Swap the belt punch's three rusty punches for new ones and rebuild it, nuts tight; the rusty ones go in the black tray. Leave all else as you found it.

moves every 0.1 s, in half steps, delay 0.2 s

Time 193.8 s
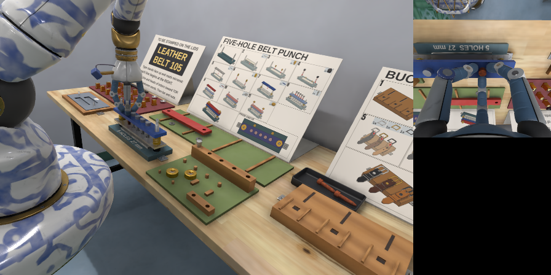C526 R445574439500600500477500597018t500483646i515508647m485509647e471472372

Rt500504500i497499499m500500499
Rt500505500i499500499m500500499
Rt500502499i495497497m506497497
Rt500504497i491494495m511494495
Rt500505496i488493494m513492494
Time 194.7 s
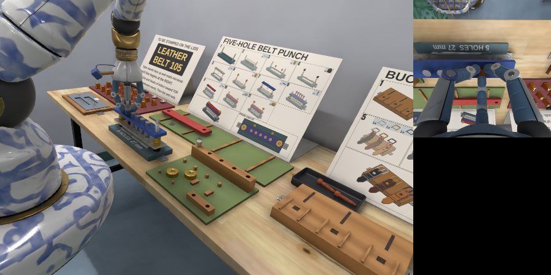C526 R445574439500600500477500597011t500487646i511505647m487507647e471472372

hold
R500496500i488495494m513494494
R500478500
R500458500
R501446498
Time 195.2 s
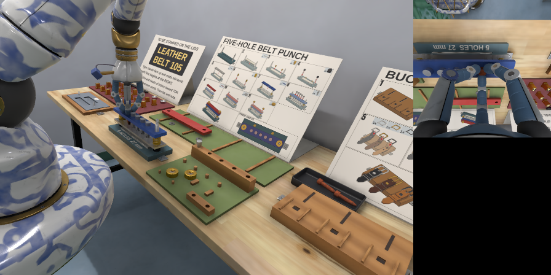C526 R445573439500600500477500597010t500488646i511505647m487507647e471472372

R503442499e495484479
R517436493497496497500e495486477
R539434486492494493500
R572456473488492491500
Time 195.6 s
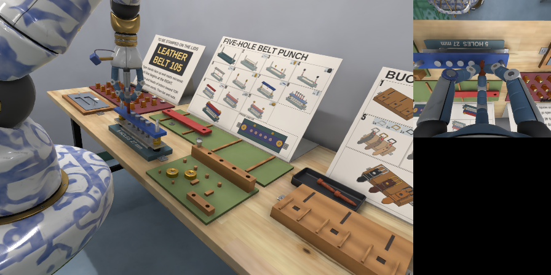C526 R445562438500600500477500597010t500488646i511505647m487507647e469468368

R601486462485490488500t500508496i487496494m513493493
R616500457485488488500e522506474
R616504455485488488500e526510475
R616506455484490486500e522510480
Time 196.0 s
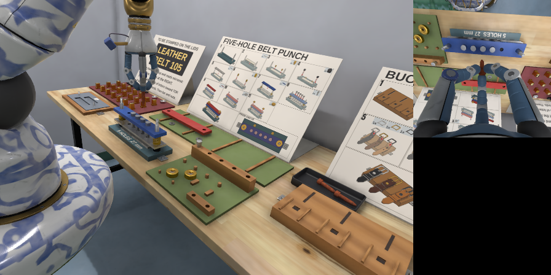C526 R461553432507600493471509595010t500488646i511505647m487507647e470466361

R616506455484490486500e521512484
R614506454483488488500e520512486
R616504455483488488500e521514488
R616506455483490488500e522516491
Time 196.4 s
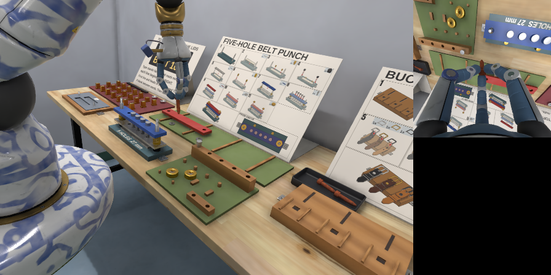C526 R486554422516597483465522591010t500488646i511506647m487507647e475468356

R616506455483490488500e524518494
R616506457483488488500e523522495
R618506455481488487500e524524498
R616504455481488487500e525526501
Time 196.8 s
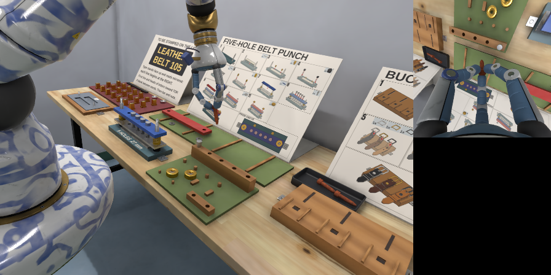C526 R512555411525593473460536584010t500488646i511506647m487507647e481472353

R616506457483490488500
R616510457483490488500
R616516457481488489500
R614530456481488489500e533548510
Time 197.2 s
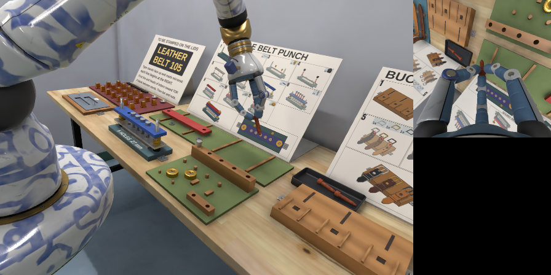C526 R538555401534586463457549575010t500488646i511506647m487507647e486478353

R609546458481490489500e535556510
R599560461483490489500i487496494m514494493e536562517
R588566468483490489500e532564518
R569558474486492491500
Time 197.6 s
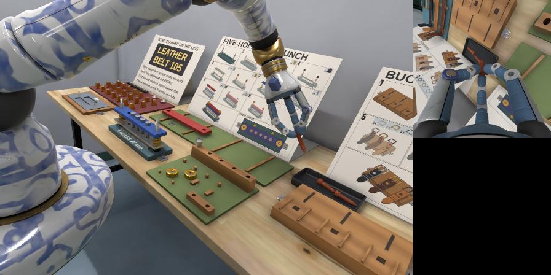C526 R562562391542578454455562564010t500488646i511506647m487507647e494488355

R547544481492496493500
R524524492
hold
hold
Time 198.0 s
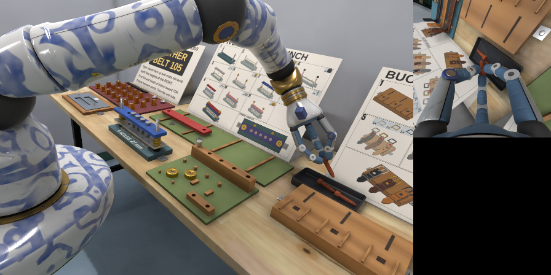C526 R578573384547571448455570556010t500488646i511506647m487507647e499501358

R500500500501498498500
hold
hold
R495516502
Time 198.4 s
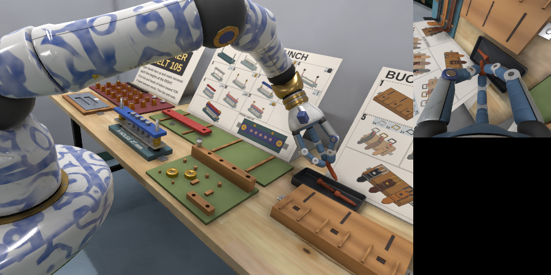C526 R579574384549571449455571555010t500488646i511506647m487507647e499501358

R489532507
R491540507
R495540502
R498534499
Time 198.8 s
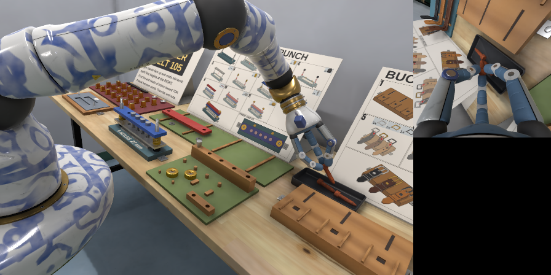C526 R578578385549571449455571555010t500488646i511506647m487507647e500502359

R501524498
R503510499t500506497i487497494
hold
hold
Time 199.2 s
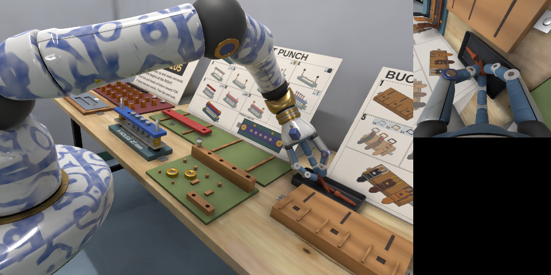C526 R577586385549571449456571555010t500488646i511506647m487507647e501506360

Rt500504498i490497495m511495494
Rt500501499i496499498m504498498
Rt500499500i501500500m499500500
Rt500499500i501501500m499501500
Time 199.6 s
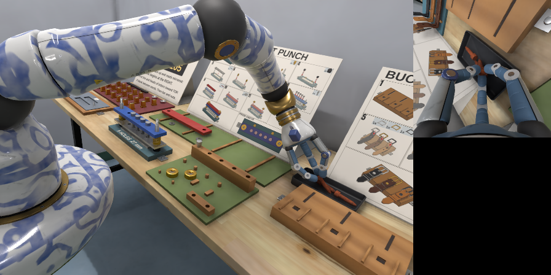C526 R577586385549571449456571555011t500488645i511506647m487508647e501506361

Rt500498500i502501500m499501500
Rt500497500i502501500m499501500
Rt500495500i505503499m496502499
Rm497501499
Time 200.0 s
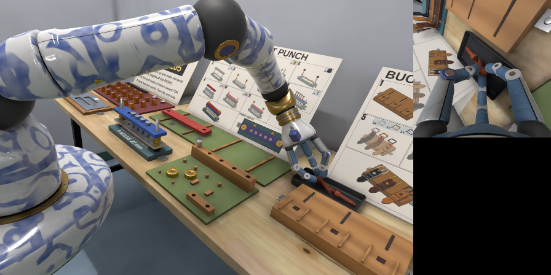C526 R577586385549571449455571555015t500486646i513508647m485509648e501506360

Rt500497501m498501499
Rt500498501i501501500
Rm501500500
hold
hold
